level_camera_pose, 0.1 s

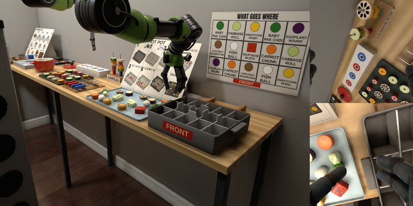R 74 258 883, 1 100 -2, 60 -2 -80, 43, tips 0 -30 145, 12 30 146, -12 30 146. L -308 117 1355, 16 84 52, -36 54 -76, 126, tips 0 75 145, 12 -74 147, -12 -74 147. Base. Camera 369, 0 35 94, 100 -1 0
R519564471501600498560498420043t500500500i500500500m500500500 L423529589516584552464554424126t500500500i500500500m500500500 B500500500

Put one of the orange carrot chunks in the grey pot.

R514567487501600500549500413044
